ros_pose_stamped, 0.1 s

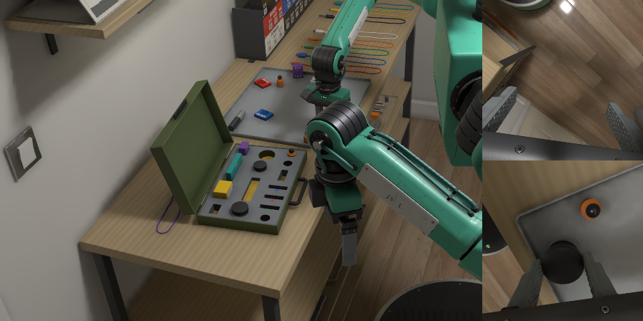R 404 -287 44, -1 0 -100, 90 -44 -1, 49. L 341 491 343, 0 0 -100, -30 95 0, 110. Base. Camera 295 1333 1118, 19 -79 -59, -98 -16 -10
right_pose: {position: {x: 0.4044, y: -0.2875, z: 0.0436}, orientation: {x: -0.848, y: -0.530, z: 0.005, w: 0.001}}
right_gripper: {position: 0.0485}
left_pose: {position: {x: 0.3410, y: 0.4910, z: 0.3431}, orientation: {x: 0.150, y: -0.989, z: -0.001, w: 0.002}}
left_gripper: {position: 0.1100}
base: {forward: 0.0000, left: 0.0000, turn_left: 0.000}

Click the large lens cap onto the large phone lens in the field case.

right_pose: {position: {x: 0.4052, y: -0.2878, z: 0.0441}, orientation: {x: -0.848, y: -0.530, z: 0.006, w: 0.001}}
right_gripper: {position: 0.0387}
left_pose: {position: {x: 0.3420, y: 0.4906, z: 0.3431}, orientation: {x: 0.150, y: -0.989, z: -0.001, w: 0.003}}
base: {forward: -0.0001, left: 0.0000, turn_left: 0.000}
